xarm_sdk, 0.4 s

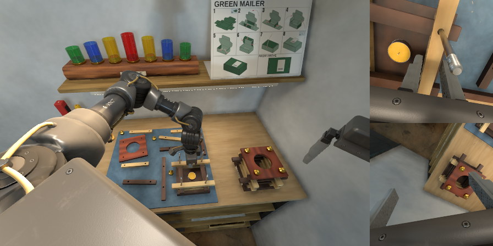R 404 -157 468, 0 0 -100, 19 98 0, 110. L 461 225 80, 0 0 -100, 80 60 0, 28. Base. Head 32 46. Camera 119 43 763, 59 37 -72, 53 -85 0
right.set_servo_cartesian([403.9, -156.6, 468.0, 179.9, 0.0, 168.8])
right.set_gripper_position(850)
left.set_servo_cartesian([461.2, 225.0, 79.8, -180.0, 0.0, 126.9])
left.set_gripper_position(215)
base.move(0.0, 0.0, 0.0)
head.move(31.8, 45.8)

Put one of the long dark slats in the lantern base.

right.set_servo_cartesian([403.8, -156.5, 468.0, 179.9, 0.0, 168.8])
left.set_servo_cartesian([461.4, 225.2, 111.6, -180.0, 0.1, 126.9])
